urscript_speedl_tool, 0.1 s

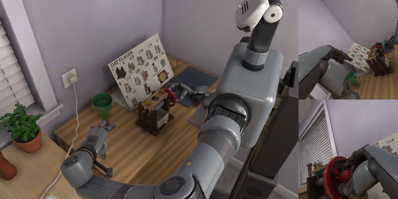R 116 966 1030, -76 15 -63, -53 -70 48, 42, tips 17 17 124, 26 76 124, 6 76 125, -13 40 66. L -155 769 580, 10 85 51, -16 52 -84, 96, tips 17 12 122, 29 -106 124, 6 -107 125, -13 -40 67. Base. Camera 1090, 0 69 72, 100 0 0

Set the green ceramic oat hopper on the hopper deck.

speedl(in_tool([-0.017, 0.011, -0.131, 0.02, -0.02, -0.04]), a=5) # right
rq_move(142) # right
set_thumb([0.000, 0.000, 0.000]) # right
set_index([0.000, 0.000, 0.000]) # right
set_middle([0.000, 0.000, 0.000]) # right
set_ring([0.000, 0.000, 0.000]) # right
speedl(in_tool([-0.043, -0.086, 0.123, -0.12, -0.28, 0.03]), a=5) # left
rq_move(45) # left
set_thumb([0.000, -0.056, -0.003]) # left
set_index([-0.001, 0.058, 0.002]) # left
set_middle([0.000, 0.052, 0.000]) # left
set_ring([0.000, 0.000, 0.000]) # left
set_base([0.000, 0.000, 0.00])
